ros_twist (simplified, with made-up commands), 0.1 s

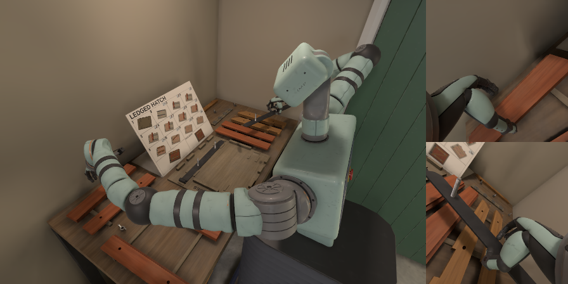R 334 -526 108, 0 3 -100, 96 -28 -1, 14, tips 19 21 91, 14 57 93, 6 38 53. L 734 272 66, -12 -1 -99, -99 -9 12, 70, tips 12 2 104, 18 -81 105, 3 -80 105. Base. Camera 57 564 713, 41 -68 -60, -85 -52 1

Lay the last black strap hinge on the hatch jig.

right_twist: {linear: {x: -0.013, y: 0.087, z: -0.007}, angular: {x: 0.05, y: 0.01, z: 0.62}}
right_gripper: {position: 0.000}
right_thumb: {thumb_x: 0.000, thumb_y: 0.000, thumb_z: 0.000}
right_index: {index_x: 0.000, index_y: 0.000, index_z: 0.000}
right_middle: {middle_x: 0.000, middle_y: 0.000, middle_z: 0.000}
left_twist: {linear: {x: 0.000, y: 0.000, z: 0.000}, angular: {x: 0.00, y: 0.00, z: 0.00}}
left_gripper: {position: 0.070}
left_thumb: {thumb_x: 0.000, thumb_y: 0.000, thumb_z: 0.000}
left_index: {index_x: 0.000, index_y: 0.000, index_z: 0.000}
left_middle: {middle_x: 0.000, middle_y: 0.000, middle_z: 0.000}
cmd_vel: {linear: {x: 0.000, y: 0.000}, angular: {z: 0.00}}
